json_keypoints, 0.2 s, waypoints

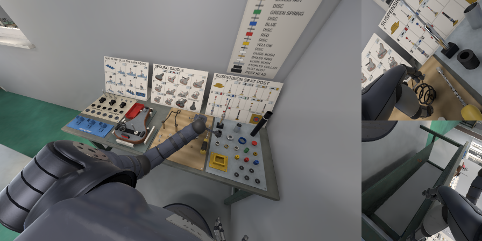R 229 -164 702, 95 -2 -30, -5 98 -22, 96, tips 15 -12 123, 21 106 124, 4 106 125, -13 107 122, -28 104 102. L 604 192 830, 19 20 -96, -97 -11 -22, 64, tips 15 -7 124, 24 -86 125, 7 -86 125, -10 -40 66, -21 -39 59. Head 32 49. Camera 117 41 1448, 56 35 -75, 52 -85 0
{"right": {"points": [114.7, -161.1, 738.1, 231.9, -220.2, 715.0, 226.5, -107.0, 689.9], "thumb": [15.0, -12.1, 123.1], "index": [21.1, 105.7, 124.2], "middle": [4.0, 106.3, 125.3], "ring": [-12.5, 106.7, 121.6], "little": [-28.1, 104.4, 102.2]}, "left": {"points": [581.0, 168.1, 945.7, 563.2, 187.3, 821.3, 644.9, 196.4, 839.4], "thumb": [14.8, -7.1, 124.2], "index": [23.5, -86.1, 125.3], "middle": [6.6, -86.3, 125.4], "ring": [-9.8, -40.1, 66.1], "little": [-21.4, -39.0, 59.3]}, "head": [0.551, 0.849]}

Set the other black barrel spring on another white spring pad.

{"right": {"points": [114.6, -162.1, 737.4, 232.4, -220.2, 714.9, 226.2, -107.2, 689.5], "thumb": [14.9, -12.0, 123.1], "ring": [-12.6, 106.7, 121.6]}, "left": {"points": [582.1, 168.0, 940.8, 563.0, 186.3, 816.3, 645.0, 196.5, 833.9], "thumb": [14.8, -6.9, 124.2], "index": [23.5, -86.3, 125.3], "middle": [6.6, -86.5, 125.4], "ring": [-9.9, -40.0, 65.6], "little": [-20.7, -39.2, 58.8]}, "head": [0.556, 0.852]}
